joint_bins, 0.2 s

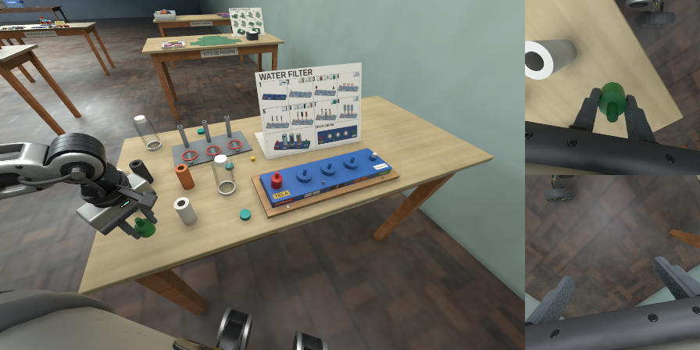R joints 138 90 -119 112 -83 107 -72, 330 -430 228, 1 0 -100, 100 9 1, 110. L joints 94 98 -109 139 -102 80 -63, 251 344 75, 0 0 -100, -96 26 0, 34. Torso joints 350. Base. Head 15 46. Camera 118 21 464, 67 18 -72, 26 -97 0

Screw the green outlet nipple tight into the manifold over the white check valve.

128 128 128 128 128 128 128 255 138 108 146 126 150 145 201 55 128 128 128 128 128 128
